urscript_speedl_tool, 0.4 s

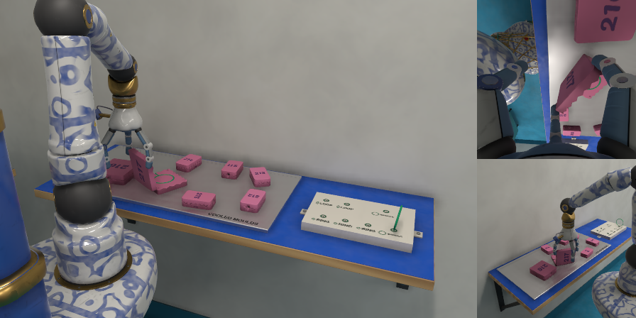R -302 475 1094, -4 100 -4, 78 5 63, 113, tips 0 -58 148, 61 32 148, -59 31 147. Base. Camera 584, 0 40 92, 100 0 0

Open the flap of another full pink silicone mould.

speedl(in_tool([0.000, -0.107, 0.083, 0.12, 0.00, -0.01]), a=5)
rq_move(79)
set_thumb([0.000, 0.000, 0.000])
set_index([0.000, 0.000, 0.000])
set_middle([0.000, 0.000, 0.000])
set_base([0.000, 0.000, 0.000])
